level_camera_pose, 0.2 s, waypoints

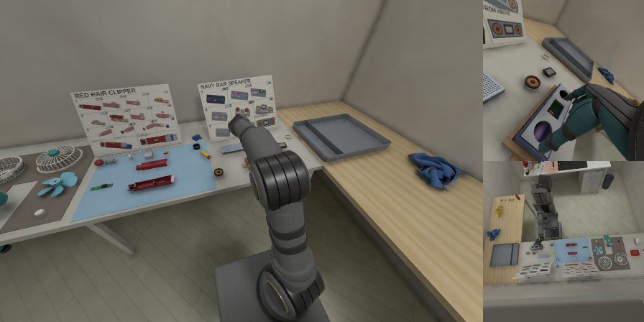R 86 476 545, -2 99 14, 96 -2 29, 59, tips 13 -9 104, 13 89 104, 5 37 62. Base. Head -16 44. Camera 549, 0 70 72, 100 0 0
R522619386498599514596498529059t500500500i500500500m500500500 B500500500 E500500

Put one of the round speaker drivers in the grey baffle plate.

R514616382494598519593499537043t500512501i500489502m500500499
